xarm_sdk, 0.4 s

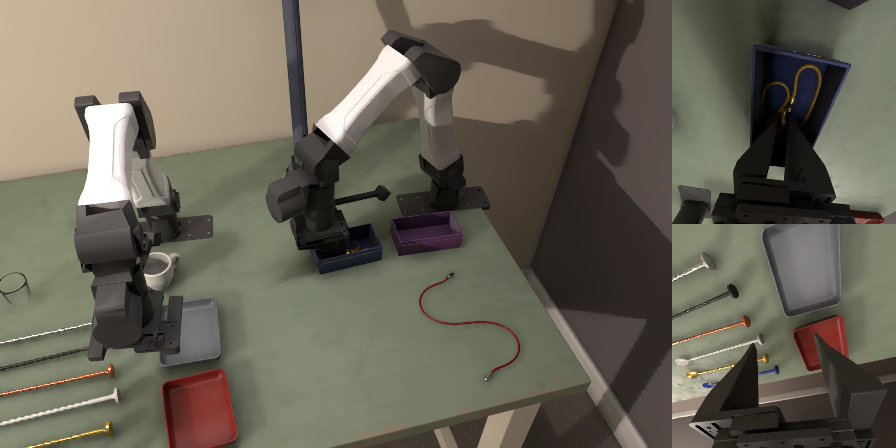R 400 -294 117, 1 -3 -100, 4 100 -3, 75. L 187 51 20, 0 -1 -100, 99 12 0, 16. Camera 1028 -99 924, -71 12 -70, 16 99 0
right.set_servo_cartesian([399.7, -294.2, 117.5, -178.5, 0.6, 177.9])
right.set_gripper_position(850)
left.set_servo_cartesian([187.0, 50.9, 19.7, -179.7, 0.3, 97.1])
left.set_gripper_position(177)

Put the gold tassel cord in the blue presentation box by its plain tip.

right.set_servo_cartesian([399.8, -294.0, 117.5, -178.5, 0.6, 178.0])
left.set_servo_cartesian([188.9, 46.7, 53.3, -179.8, 0.3, 97.1])
